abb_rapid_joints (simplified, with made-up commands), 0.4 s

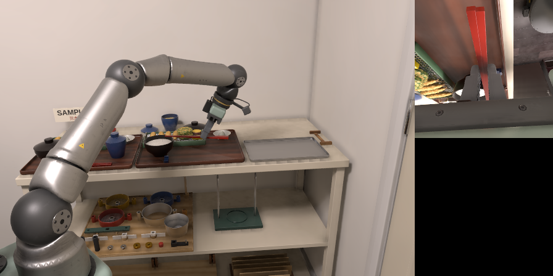R joints -21 49 -40 63 46 101 35, 618 91 921, -30 37 -88, -77 -63 0, 10. Torso joints 383. Base. Camera -138 -672 1333, 66 65 -37, 69 -72 -4
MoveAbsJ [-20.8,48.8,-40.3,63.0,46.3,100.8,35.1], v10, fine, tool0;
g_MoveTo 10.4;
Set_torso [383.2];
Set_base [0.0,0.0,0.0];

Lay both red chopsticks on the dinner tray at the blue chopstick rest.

MoveAbsJ [-23.7,50.8,-39.8,68.8,44.9,96.2,27.1], v150, fine, tool0;
g_MoveTo 0.2;
Set_base [-0.1,0.0,0.0];
